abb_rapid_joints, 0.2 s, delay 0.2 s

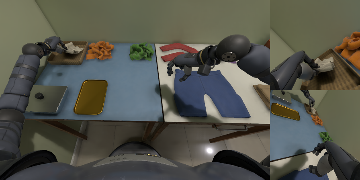R joints 65 67 -62 127 77 -64 14, 450 -191 123, 0 0 -100, 71 70 0, 40, tips 15 19 124, 23 74 125, 6 74 125, -10 40 66, -21 39 60. L joints 37 43 -17 73 46 -38 0, 720 447 66, 47 0 -88, -88 0 -47, 0, tips 13 -36 125, 24 -47 125, 5 -52 126, -10 -43 56, -22 -42 51. Torso joints 619. Base. Head 0 57. Camera 120 0 516, 54 0 -84, 0 -100 0
T_ROB_R: MoveAbsJ [65.0,67.1,-61.6,127.4,76.9,-63.7,14.0], vmax, fine, tool0;
T_ROB_R: g_MoveTo 40.2;
T_ROB_R: Set_thumb [14.9,18.9,124.1];
T_ROB_R: Set_index [23.4,73.8,124.9];
T_ROB_R: Set_middle [6.2,74.4,125.2];
T_ROB_R: Set_ring [-10.4,40.5,66.1];
T_ROB_R: Set_little [-21.4,38.9,59.7];
T_ROB_L: MoveAbsJ [36.7,43.3,-16.8,72.7,46.2,-37.9,-0.3], vmax, fine, tool0;
T_ROB_L: g_MoveTo 0.0;
T_ROB_L: Set_thumb [12.8,-36.4,125.3];
T_ROB_L: Set_index [24.1,-47.3,124.7];
T_ROB_L: Set_middle [5.1,-51.6,125.8];
T_ROB_L: Set_ring [-9.8,-42.5,55.8];
T_ROB_L: Set_little [-21.8,-41.9,50.8];
Set_torso [618.6];
Set_base [0.0,0.0,0.0];
Set_head [-0.1,57.3];

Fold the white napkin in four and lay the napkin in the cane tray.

T_ROB_R: g_MoveTo 40.5;
T_ROB_R: Set_thumb [14.7,18.3,124.4];
T_ROB_R: Set_index [23.4,73.9,124.8];
T_ROB_R: Set_middle [6.2,74.6,125.3];
T_ROB_R: Set_ring [-10.4,40.5,66.2];
T_ROB_R: Set_little [-20.9,38.9,59.1];
T_ROB_L: MoveAbsJ [41.2,43.3,-20.5,69.1,47.3,-49.6,-0.5], vmax, fine, tool0;
T_ROB_L: Set_thumb [16.5,-55.6,119.2];
T_ROB_L: Set_index [21.7,-39.7,121.9];
T_ROB_L: Set_middle [5.9,-43.8,122.0];
T_ROB_L: Set_ring [-10.0,-42.3,55.9];
T_ROB_L: Set_little [-21.0,-41.1,51.4];
Set_base [-0.2,0.0,0.0];
